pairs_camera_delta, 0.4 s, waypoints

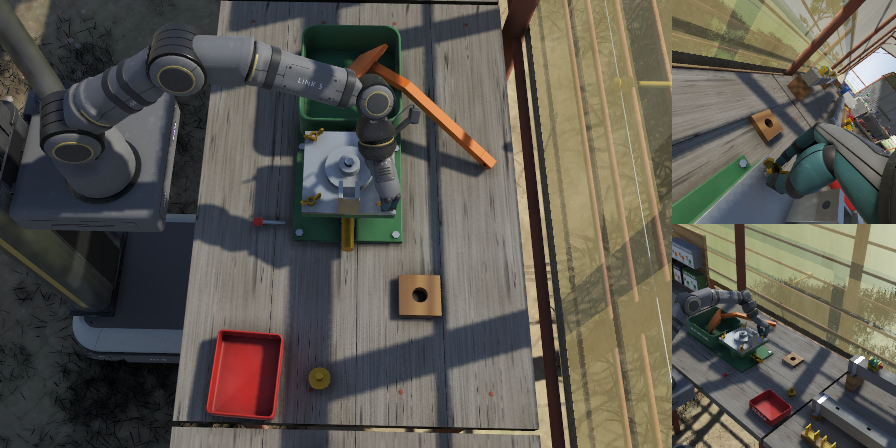R 93 -43 1214, 0 39 92, 19 90 -38, 5, tips 12 26 104, 13 51 106, 5 37 57. Base. Camera 1224, 0 -39 -92

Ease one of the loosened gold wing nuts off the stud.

position x=+0 y=-28 z=-3 grip=-5 thumb thumb_x=+2 thumb_y=+6 thumb_z=-1 index index_x=+1 index_y=-5 index_z=-1 middle middle_x=+0 middle_y=+0 middle_z=-1 | base forward=+0 left=+0 turn_left=+0.0
